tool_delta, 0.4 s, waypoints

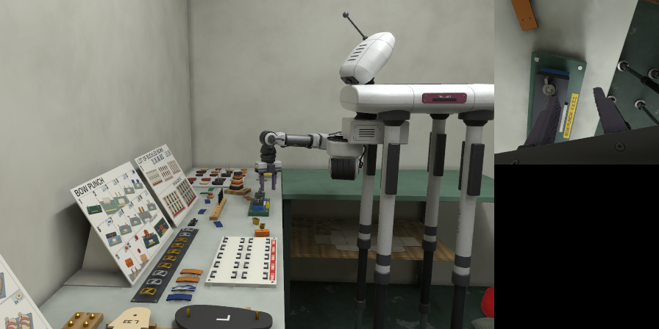R 91 436 1759, -1 100 0, 94 0 34, 44. Base. Camera 516, 0 18 98, 100 1 0

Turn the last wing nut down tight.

R522482501500500500501 B500500500
